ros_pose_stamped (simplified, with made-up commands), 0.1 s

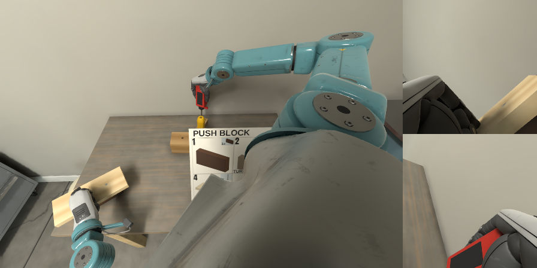R 423 -532 195, 5 -3 -100, 96 -27 5, 33, tips -5 22 121, 17 67 124, 5 73 125. L 507 -14 92, 68 -19 -71, -68 19 -71, 0, tips 21 -44 80, 17 -51 125, 6 -43 74. Base. Head -55 49. Camera 90 -64 627, 37 -54 -76, -82 -57 0
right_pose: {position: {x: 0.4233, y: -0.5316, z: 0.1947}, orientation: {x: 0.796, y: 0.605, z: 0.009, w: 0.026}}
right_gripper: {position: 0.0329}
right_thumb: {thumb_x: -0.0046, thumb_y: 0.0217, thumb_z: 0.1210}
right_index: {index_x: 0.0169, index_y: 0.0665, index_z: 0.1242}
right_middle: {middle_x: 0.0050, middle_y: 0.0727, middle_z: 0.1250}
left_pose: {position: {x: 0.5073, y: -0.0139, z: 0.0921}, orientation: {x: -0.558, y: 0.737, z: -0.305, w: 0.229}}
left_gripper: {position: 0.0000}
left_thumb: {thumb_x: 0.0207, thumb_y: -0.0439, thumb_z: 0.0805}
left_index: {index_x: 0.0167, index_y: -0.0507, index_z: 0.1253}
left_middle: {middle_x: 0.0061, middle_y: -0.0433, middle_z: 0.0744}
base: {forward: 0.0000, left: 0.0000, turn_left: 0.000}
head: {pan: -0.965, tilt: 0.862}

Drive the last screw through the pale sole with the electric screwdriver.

right_pose: {position: {x: 0.4238, y: -0.5310, z: 0.1920}, orientation: {x: 0.796, y: 0.605, z: 0.008, w: 0.026}}
right_gripper: {position: 0.0178}
right_thumb: {thumb_x: 0.0148, thumb_y: 0.0693, thumb_z: 0.1023}
right_index: {index_x: 0.0199, index_y: 0.0391, index_z: 0.1129}
right_middle: {middle_x: 0.0049, middle_y: 0.0550, middle_z: 0.1190}
left_pose: {position: {x: 0.5074, y: -0.0123, z: 0.0851}, orientation: {x: -0.559, y: 0.739, z: -0.300, w: 0.228}}
left_thumb: {thumb_x: 0.0207, thumb_y: -0.0438, thumb_z: 0.0805}
left_index: {index_x: 0.0167, index_y: -0.0490, index_z: 0.1244}
left_middle: {middle_x: 0.0061, middle_y: -0.0431, middle_z: 0.0742}
